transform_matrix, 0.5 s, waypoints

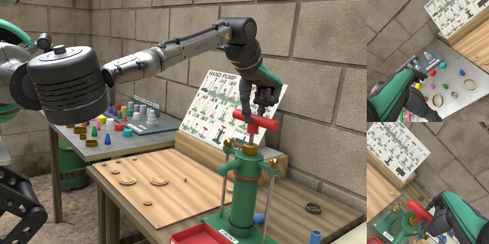R 540 -486 322, 6 -3 -100, 99 13 5, 15, tips 17 28 124, 15 71 126, 6 45 64, -10 43 57, -22 41 52. L 384 349 242, 0 0 -100, -100 0 0, 96, tips 15 12 123, 21 -106 124, 4 -106 125, -12 -107 122, -28 -104 102. Camera -24 -956 501, 58 77 -27, 81 -59 6
right matrix: -0.129 0.990 0.056 0.540 0.991 0.131 -0.033 -0.486 -0.040 0.051 -0.998 0.322; gripper: 0.015; thumb: 0.017 0.028 0.124; index: 0.015 0.071 0.126; middle: 0.006 0.045 0.064; ring: -0.010 0.043 0.057; little: -0.022 0.041 0.052
left matrix: 0.000 -1.000 -0.001 0.384 -1.000 0.000 0.000 0.349 0.000 0.001 -1.000 0.242; gripper: 0.096; thumb: 0.015 0.012 0.123; index: 0.021 -0.106 0.124; middle: 0.004 -0.106 0.125; ring: -0.012 -0.107 0.122; little: -0.028 -0.104 0.102

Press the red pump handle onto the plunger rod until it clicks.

right matrix: -0.129 0.990 0.056 0.540 0.991 0.131 -0.033 -0.486 -0.040 0.051 -0.998 0.336; gripper: 0.018; thumb: 0.015 0.024 0.125; index: 0.015 0.070 0.126; middle: 0.006 0.044 0.071; ring: -0.010 0.039 0.064; little: -0.021 0.039 0.058
left matrix: 0.000 -1.000 -0.001 0.384 -1.000 0.000 0.000 0.349 0.000 0.001 -1.000 0.241
